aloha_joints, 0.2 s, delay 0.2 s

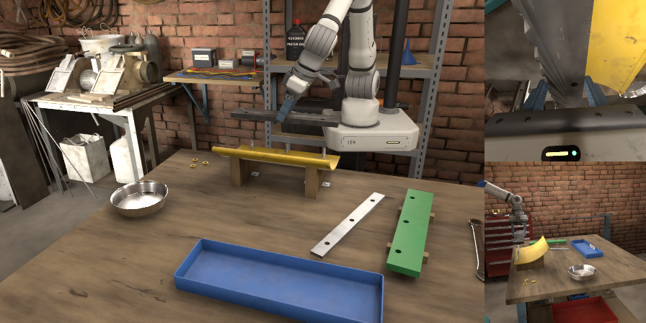R joints 24 19 99 -29 62 97, 500 -299 193, -13 -41 -90, 95 -30 0, 60. Torso joints 421. Base. Camera 1534 -295 529, -90 -12 -43, -11 99 -4
[0.418, 0.340, 1.721, -0.500, 1.085, 1.698, 0.54, 0.421, 0.000, 0.000, 0.000]

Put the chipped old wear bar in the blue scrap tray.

[0.419, 0.340, 1.721, -0.500, 1.085, 1.697, 0.40, 0.421, 0.077, -0.002, -0.073]
